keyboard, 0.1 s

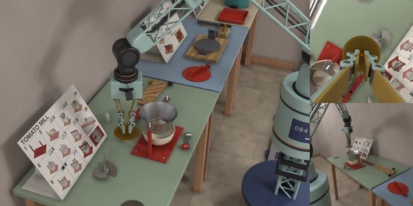R -111 1047 1277, -3 100 -1, -100 -3 -6, 10. Base. Camera 1270, 0 59 81, 100 0 0

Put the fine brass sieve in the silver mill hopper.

> d14 r5 w18 q2 x10
